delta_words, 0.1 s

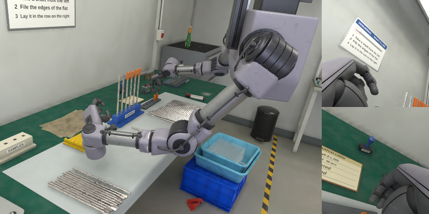R 28 560 1662, 1 100 -1, -67 1 74, 26, tips 15 26 124, 22 67 126, 5 67 126, -11 40 66, -27 38 60. L -182 447 1025, 30 9 95, 71 64 -29, 9, tips 15 -29 108, 22 -63 109, 5 -43 74, -11 -40 66, -27 -38 59. Base. Camera 646, 4 38 93, 99 -11 0

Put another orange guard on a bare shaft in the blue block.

R right 3 down 4 away 4 tipleft 1 open 1t500500500i500500500r500500500l500500499 L right 0 close 1t500500500i500500500m500500499r500500500l500500500 B500500500
